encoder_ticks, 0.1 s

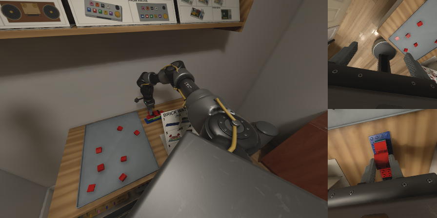R joints 92 48 -120 63 -65 14 45, 566 -526 93, 0 0 -100, 89 -45 0, 30. L joints 137 6 -133 67 -79 56 138, 585 186 483, 0 0 -100, 0 -100 0, 110. Torso joints 808. Base. Head -54 41. Camera 99 -68 692, 44 -61 -66, -81 -58 0
3091,2591,685,2761,1311,2206,2557,30,3603,2115,529,2813,1147,2685,3618,110,808,0,0,2048,1429,2518

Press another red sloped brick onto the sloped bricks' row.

3075,2590,686,2754,1325,2203,2555,1,3603,2116,530,2814,1147,2685,3618,110,808,0,0,2048,1430,2518
